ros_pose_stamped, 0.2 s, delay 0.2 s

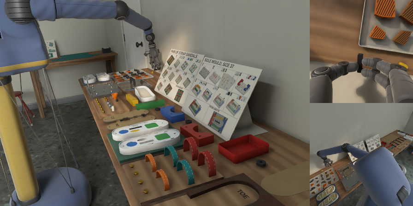R 1004 58 44, 13 -2 -99, 6 100 -1, 6, tips 0 -19 160, 15 10 160, -15 10 160. Base. Camera -33 -1858 474, 43 84 -32, 87 -48 -9
pose: {position: {x: 1.0041, y: 0.0576, z: 0.0443}, orientation: {x: 0.032, y: 0.997, z: -0.006, w: 0.063}}
gripper: {position: 0.0063}
thumb: {thumb_x: 0.0000, thumb_y: -0.0185, thumb_z: 0.1596}
index: {index_x: 0.0152, index_y: 0.0102, index_z: 0.1599}
middle: {middle_x: -0.0152, middle_y: 0.0102, middle_z: 0.1601}
base: {forward: 0.0000, left: 0.0000, turn_left: 0.000}

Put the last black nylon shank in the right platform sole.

pose: {position: {x: 0.9447, y: -0.0165, z: 0.0696}, orientation: {x: 0.038, y: 0.997, z: -0.005, w: 0.060}}
gripper: {position: 0.0000}
thumb: {thumb_x: 0.0000, thumb_y: -0.0080, thumb_z: 0.1532}
index: {index_x: 0.0152, index_y: 0.0037, index_z: 0.1563}
middle: {middle_x: -0.0152, middle_y: 0.0036, middle_z: 0.1560}
base: {forward: 0.0000, left: 0.0001, turn_left: 0.000}
